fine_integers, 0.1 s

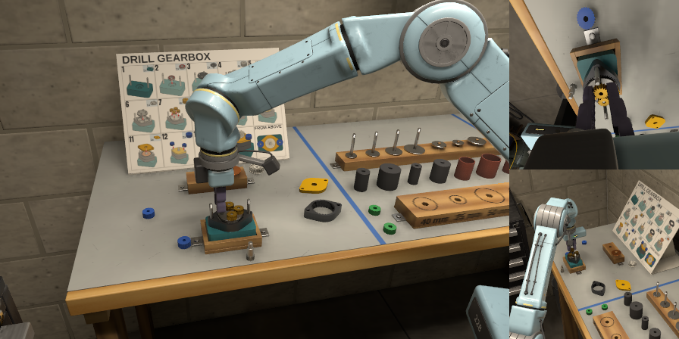R 667 -85 89, 0 0 -100, 39 -92 0, 16. Base. Camera 505 486 506, 15 -85 -50, -98 -18 1
66656,-8516,8919,30758,6261,66,1600,0,0,0

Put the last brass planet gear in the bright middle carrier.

66660,-8570,8470,30768,6254,213,0,1,1,-1
